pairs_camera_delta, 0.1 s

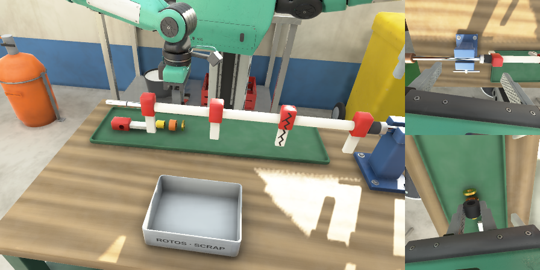R -63 -77 690, -4 79 61, -12 60 -79, 27. L 414 -104 460, -3 78 62, -96 -20 21, 110. Camera 454, 3 -79 -62

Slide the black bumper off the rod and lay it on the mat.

R: position x=+32 y=+21 z=+19 rotation rx=-0.1 ry=+0.1 rz=-0.2 grip=-27 | L: position x=+0 y=+0 z=+0 rotation rx=-0.1 ry=+0.0 rz=+0.0
